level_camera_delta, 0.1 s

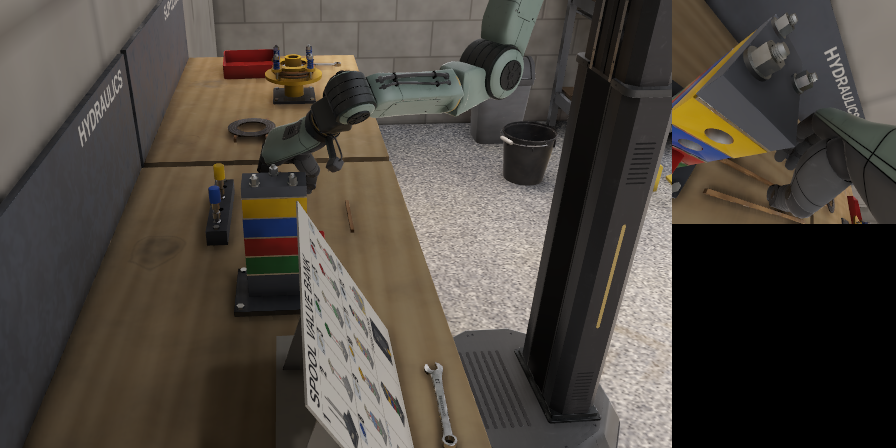R -80 570 1130, 8 90 43, -98 -1 20, 33, tips 19 30 149, 31 82 150, 8 82 150, -14 48 80. Base. Camera 733, 0 50 87, 100 -1 0

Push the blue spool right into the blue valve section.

R478500515516476502500t499501500i500500500m500501500r500500500 B500500500
